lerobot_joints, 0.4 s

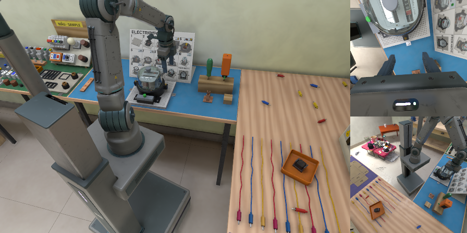R joints -31 15 -32 114 10 54 -101, 484 28 186, 0 0 -100, 100 9 0, 65. Torso joints 455. Base. Camera -325 -519 824, 58 38 -72, 50 -87 -6
{"j1.pos": -31.5, "j2.pos": 14.6, "j3.pos": -32.1, "j4.pos": 113.8, "j5.pos": 9.7, "j6.pos": 54.0, "j7.pos": -100.9, "grip.pos": 59, "t1.pos": 454.8, "forward.pos": 0.0, "left.pos": 0.0, "turn_left.pos": 0.0}

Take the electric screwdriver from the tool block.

{"j1.pos": -30.2, "j2.pos": 19.9, "j3.pos": -40.9, "j4.pos": 106.0, "j5.pos": 15.1, "j6.pos": 59.5, "j7.pos": -76.4, "grip.pos": 59, "t1.pos": 456.0, "forward.pos": 0.0, "left.pos": 0.0, "turn_left.pos": 0.0}
